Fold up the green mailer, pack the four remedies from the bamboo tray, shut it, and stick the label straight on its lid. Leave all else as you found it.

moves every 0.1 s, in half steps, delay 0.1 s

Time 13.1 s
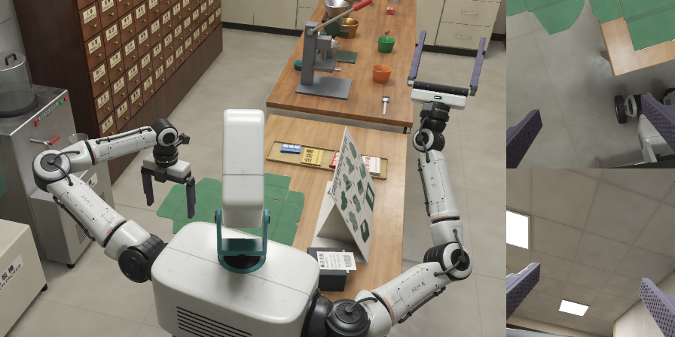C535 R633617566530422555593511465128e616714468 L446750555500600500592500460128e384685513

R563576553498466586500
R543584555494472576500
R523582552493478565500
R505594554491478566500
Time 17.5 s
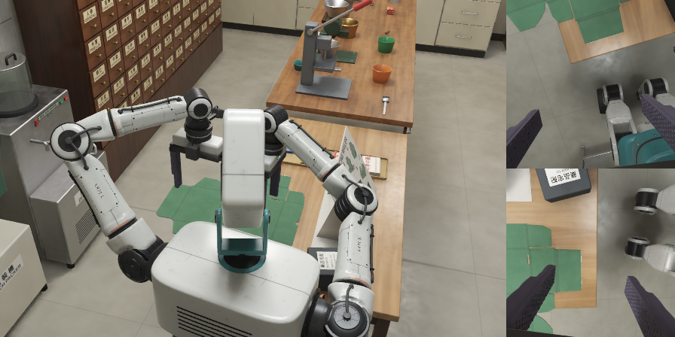C535 R517733541498600495460495409090e567696497 L475711529500600501592501460128e405659507

L534456468
hold
hold
hold
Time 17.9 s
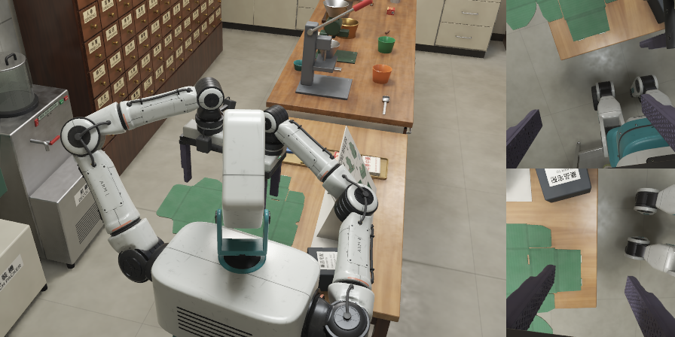C535 R517732541498600495460495409090e567696497 L479705525500600501592500460128e409656507

hold
hold
B500500502
B500500508
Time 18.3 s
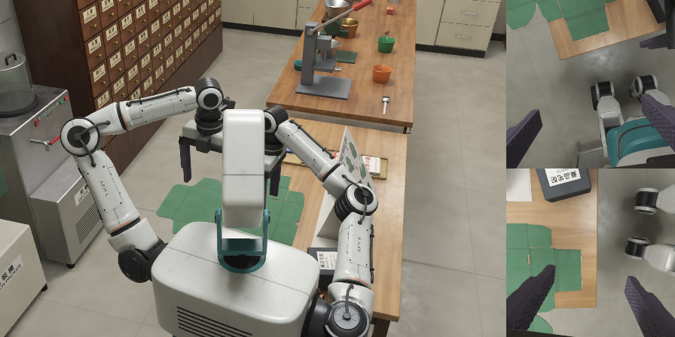C535 R517732541498600495460495409090e567696497 L479705525500600500592500460128e408657507

B500500517
B500500526
B499500535
R498500501 B499500543
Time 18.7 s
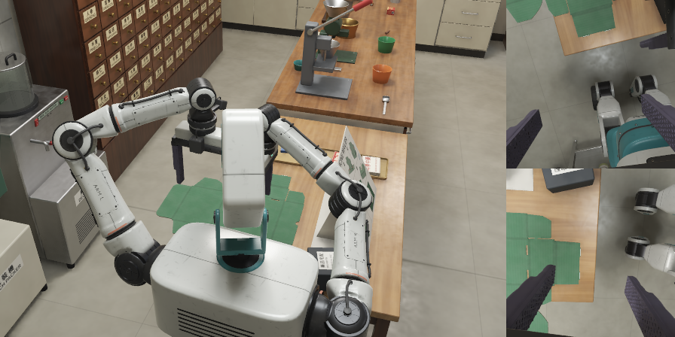C535 R509733543498600495467495406090e563696503 L472705524500600500594500467128e403657500

R497500500 B500500550
B500500557
L498500501 B499500563
B499500568
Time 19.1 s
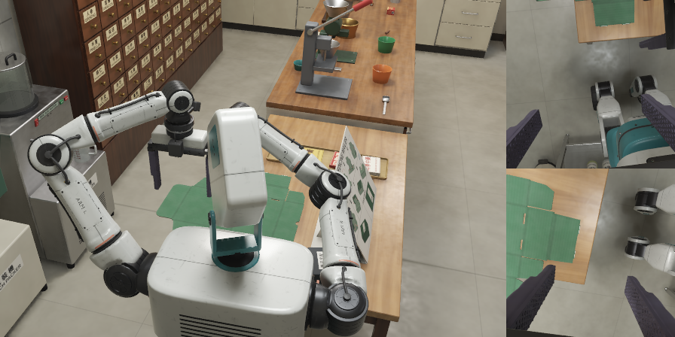C535 R490733544499600494484494401090e550696514 L457705519500600500599500484128e394657483

B499500572
B499500575
B499500578
B499500579
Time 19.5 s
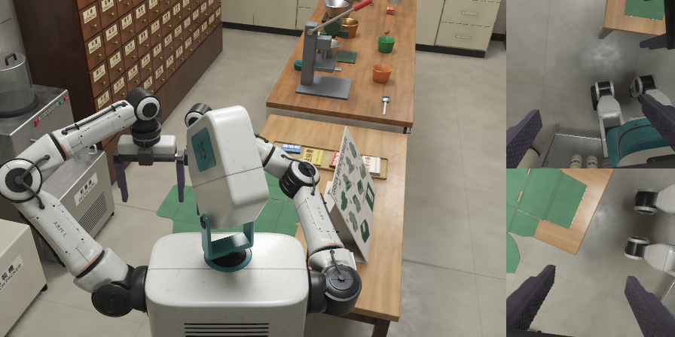C535 R465733540501600494507494400090e530696525 L439705508500600500600500507128e385657459

B499500579
B500500578
B500500577
B499500574
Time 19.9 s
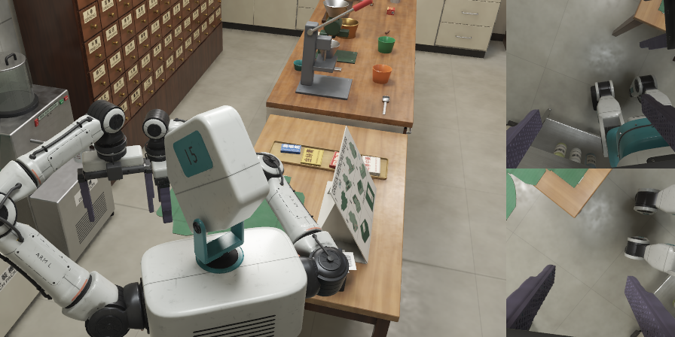C535 R441733530502600495531494405090e508696531 L423705493500600500595500531128e383657432

B499500570
B499500565
B499500559
B499500553
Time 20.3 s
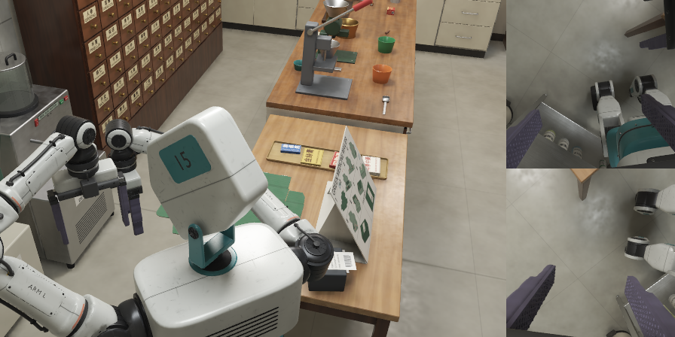C535 R423733517503600495550495413090e488696531 L413705477500600500587500550128e386657409

B500500546
B500499538
L501500502 B500500530
B500500521
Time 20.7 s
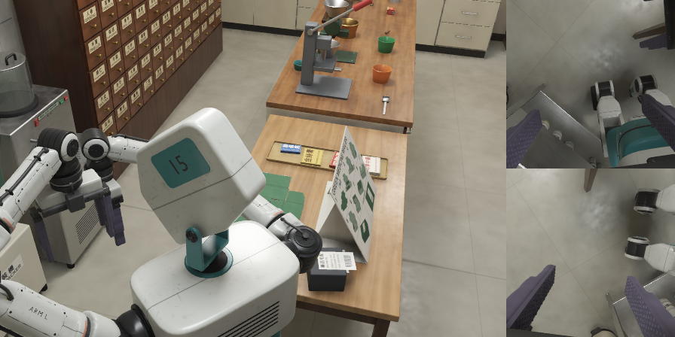C535 R414733509504600496559495420090e478696531 L409705468500600500580500559128e390657399

B500500512
R501500502 B501500506
L501500502 B507500510
B518500521
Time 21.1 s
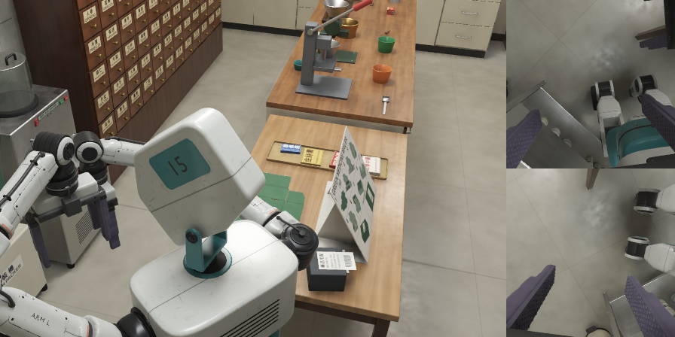C535 R411732506503600496563495422090e473696531 L408705465500600500578500563128e391657394

B530501535
B541502547
R496502501 B549503557
L497500500 B555503565
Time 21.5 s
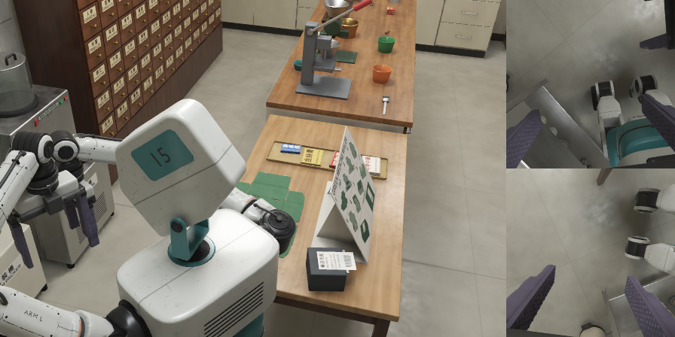C535 R390732507504600496573495432090e448696540 L393705466499600500568500573128e387657393

B560503570
R499500498 B562504572
B562504572
B559504570
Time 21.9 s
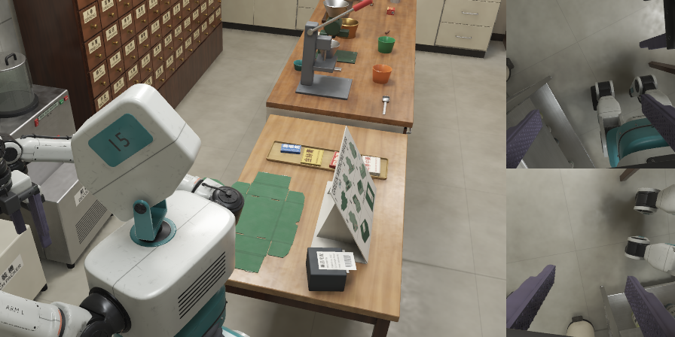C535 R357733502505600497586494449090e407696547 L369705463500600500551500586128e379657390

B555504565
B549503558
B541502548
B531501537
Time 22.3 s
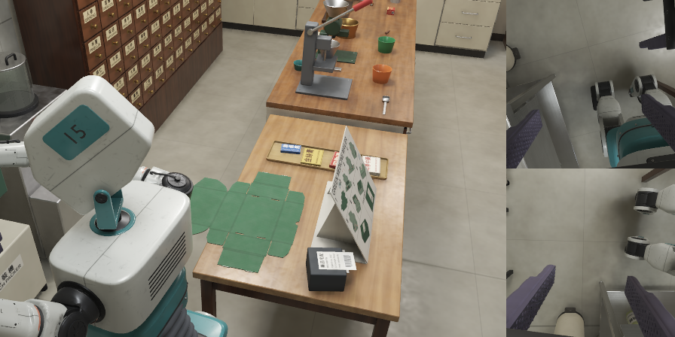C535 R334733493505600498593494464090e380696546 L352705456500600500536500593128e375657387

R503498500 B520501524
B509500511
R504498502 L504500502 B503500500
B505500492
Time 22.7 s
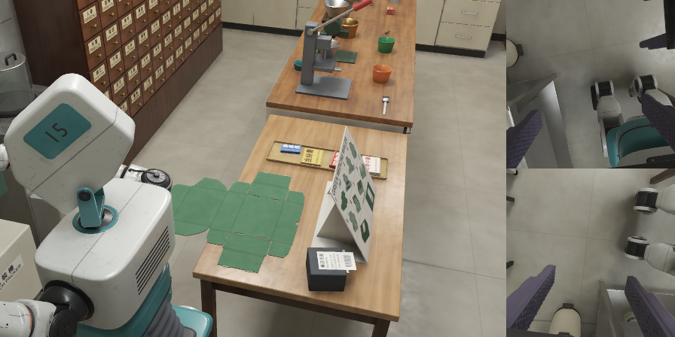C535 R326732490505600499595495470090e365696544 L347705454500600500530500595128e372657386

B511500485
B517499479
R495502504499500498500 L496500501 B522499474
B526499468
